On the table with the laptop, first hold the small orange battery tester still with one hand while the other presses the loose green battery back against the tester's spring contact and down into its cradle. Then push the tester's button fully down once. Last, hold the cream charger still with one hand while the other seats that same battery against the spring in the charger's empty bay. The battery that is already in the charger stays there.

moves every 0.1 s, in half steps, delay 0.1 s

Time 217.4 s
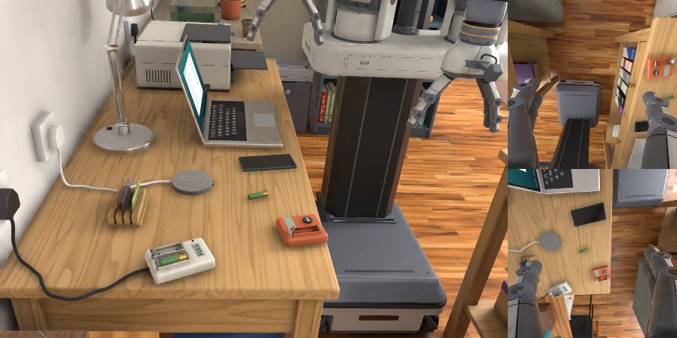C530 R520562506501600501600499505126t500425646i512574647m488574647e532510524 L596581445501600500400501494126t500575645i512426647m488426647e606524468

R501498502 L501498502
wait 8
R503498501500504500500t500501500i500499500m500499500 Lt500499500i500501500m500501500
R500500496500526500500t500509500i500491500m500491500 L495496502498508505500t500491500i500509500m500509500
R498506490500552500500t500512500i500488500m500488500 L486496504496516511500t500488500i500512500m500512500
R496508486500568500500t500511500i500489500m500489500 L480498504493520514500t500492500i500503500m500503500
R495510485498574501500t500508499i500490499m500490499 L476498504494522516500t500492502i500506502m500506502
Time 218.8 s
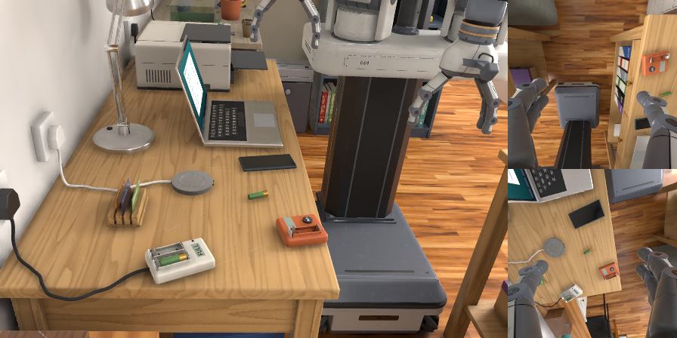C530 R519563504501600501597499475108t500437646i512562647m488562647e532511522 L594581445495600498400495503111t500564646i512436647m488436647e606524470

R495510485498576501500t500506500i500489500m500489500 L474498505492524517500t500502500i500503500m500503500
R495510485500576500500t500506500i500489500m500489500 L474498505490524517500t500500499i500503499m500503499
R495508485500576500500t500506500i500488500m500488500 L474498505490524517500t500500499i500501499m500501499
R495508485500578500500t500507500i500489496m500489496 L476498504490526517500t500489501i500506501m500506501
R495510485498578501500t500508500i500489491m500489491 L476498504489526516500t500474501i500519502m500519502
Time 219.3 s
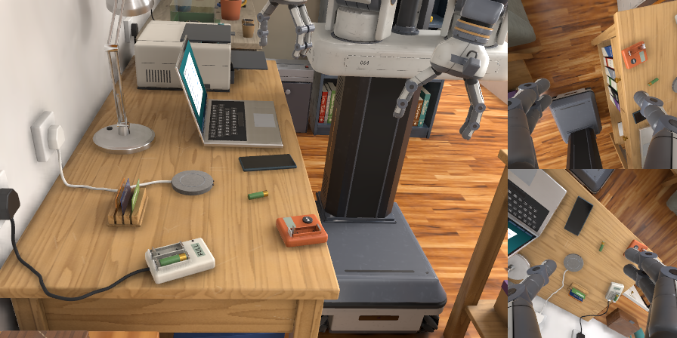C530 R517566499501600501561500420081t500446646i512545646m488545646e530513518 L586581446479598493405482525104t500561646i512440647m488440647e608525473

R495510485500576500500t500509500i500487485m500487485 L474498505488524516500t500496500i500503500m500503500
R495510485500576500500t500509497i500489488m500489488 L472498506486524517500t500509498i500494498m500494498
R495510485500576500500t500509493i500489493m500489493 L474500505486524517500t500515498i500489498m500489498
R495510485498578501500t500509489i500490497m500490497 L474500505485524515500
R495510485498578501500t500512487i500494499m500494499 L474498505485524515500
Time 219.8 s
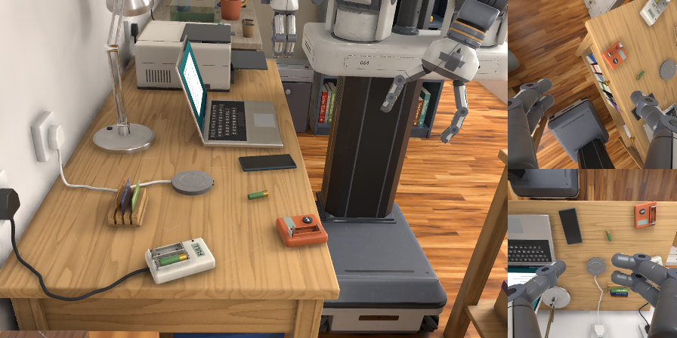C530 R516570495501600501497501400048t500461639i512526631m488526631e529516514 L579581447464593488416474547104t500561645i512440647m488440647e610528477

R495510485500576500500t500510490i500495499m500495499 L474498505485524515500
R495508485500576500500t500508495 L476498504485522515500
R495508485498576501500t500506498i500498500m500498500 L476498504482522514500
R495510485498578501500t500505500 L474498505480522515500
R495510485500578500500t500505500 L472500506480522515500
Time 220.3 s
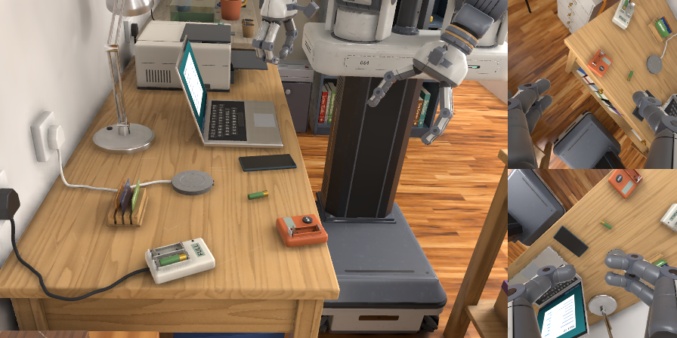C530 R514573491501600500436501423031t500474629i512522630m488522630e527518511 L572581447450585484431472567105t500562645i512439647m488439647e611532480

R495510485500576500500t500506499i500498499m500498499 L474500505480520515500
R495508485498576501500t500502500i500500501m500500501 L474498505480520513500
R495510485498576501500i500501500m500501500 L474498505480520513500
R495510485500578500500i500501500m500501500 L474500505480520513500
R495510485500578500500 L476500504478518514500
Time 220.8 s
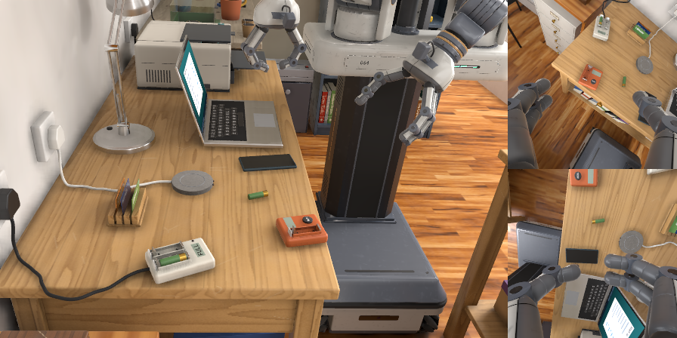C530 R513576486501600501402501481027t500478630i512522631m488522631e526521506 L564582448437576480448478582105t500562645i512439647m488439647e612538483

R495508485498576501500 L476498504477518512500
R495508485498576501500 L474498505477518512500
R495510485498576501500 L473500503475518513500
R495510485500576500500 L473500503475516513500
R495510485500576500500 L476500504477514512500
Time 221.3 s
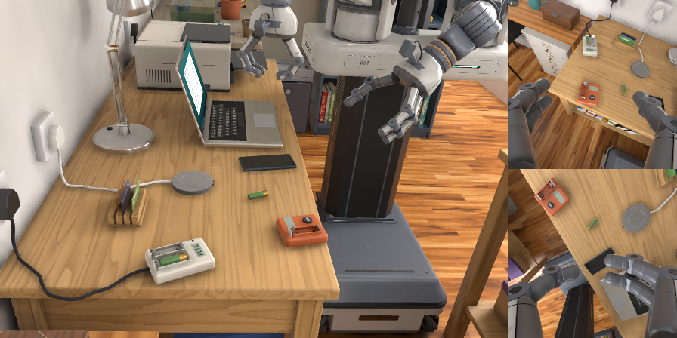C530 R511579482500600501411500546027t500477630i512522630m488522630e524523502 L557582448426564477463492593105t500562645i512439647m488439647e612544486

R495508485498576501500 L476500506478514510500
R496508486498574501500 L478498505480512509500
R497508488498568501500 L482498504482510508500
R497506488499556498500 L486498504484508507500
R499504492499544498500 L488498503487506506500
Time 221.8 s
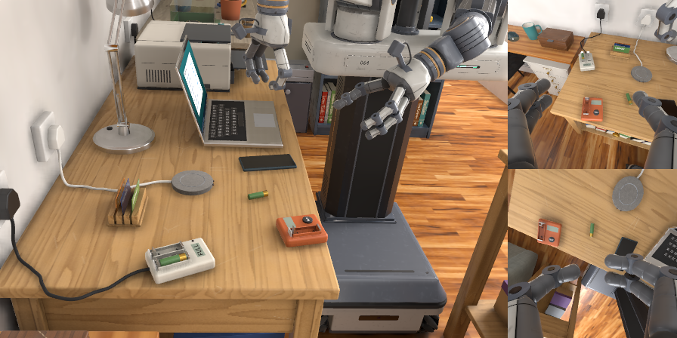C530 R510582478500600500453500588027t500477630i512522630m488522630e523525499 L551582449420554475473505596105t500562645i512439647m488439647e611549488

R498500496500526500500
hold
hold
hold
L501498502498500501500
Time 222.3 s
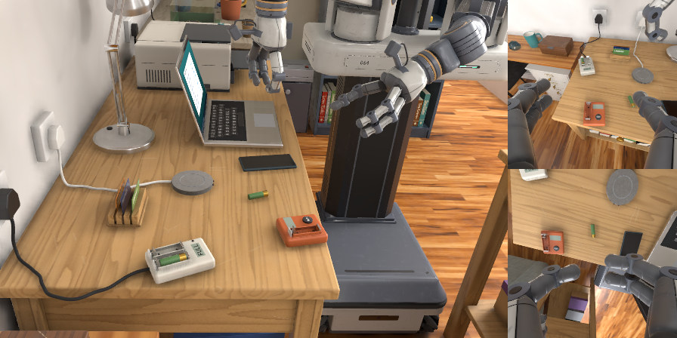C530 R509583477500600500463500593027t500477630i512522630m488522630e522525498 L550582449419552474474508596105t500562645i512439647m488439647e610550488

hold
R503494503
hold
hold
hold
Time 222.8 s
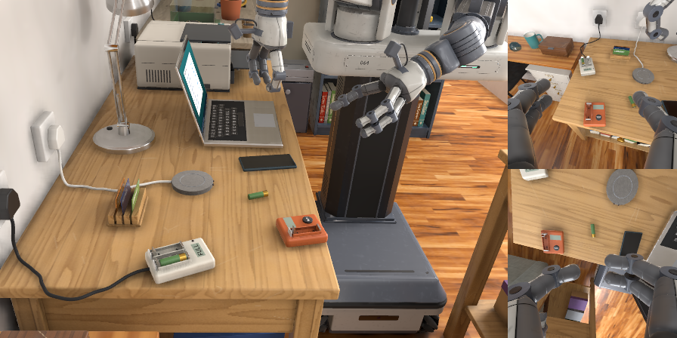C530 R510582477500600500463500593027t500477630i512522630m488522630e523525498 L550582449418551474474508596105t500562645i512439647m488439647e610550488

R501498502 L503498501
R501502502 L503502501
R501512502e501516502 L503512501e502516499
R501524502e501528502 L501524502e502526499
R501536502e501538502 L501536502e500538500
